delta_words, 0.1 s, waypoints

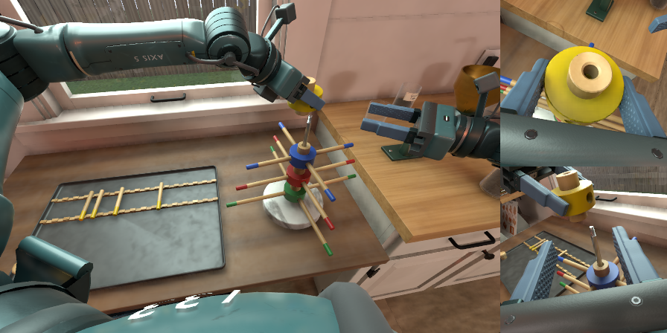R 233 244 378, -85 7 53, 53 1 85, 56. L 115 232 440, 71 61 35, 45 0 -90, 67. Base. Head 21 45. Camera 619, 0 71 71, 100 0 0

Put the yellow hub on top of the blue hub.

R right 0 L right 20 away 7 tipaway 0 close 12 B500500500 E499500
